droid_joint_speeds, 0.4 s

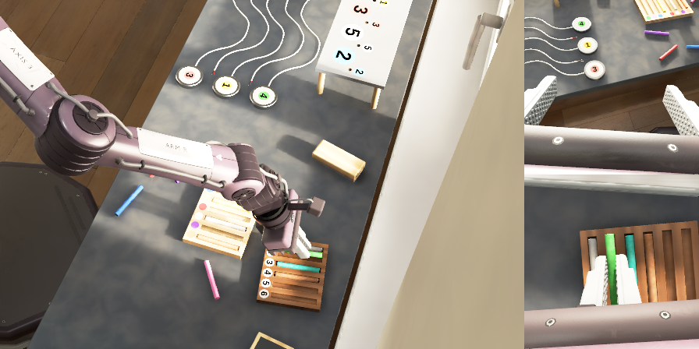R joints 37 59 -67 53 -29 -15 -72, 520 -587 788, 37 -27 -89, -59 -81 0, 9. L joints 6 54 -34 125 -41 -16 -134, 402 51 990, 34 -71 -62, -90 -43 -1, 110. Torso joints 838. Camera 86 -1178 2135, 27 48 -83, 89 -45 3

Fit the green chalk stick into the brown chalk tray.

[-0.01, -0.12, -0.03, -0.18, 0.07, 0.06, -0.05, 0.94, 0.00, 0.00, 0.00, 0.00, 0.00, 0.00, 0.00, 0.00, 0.000]
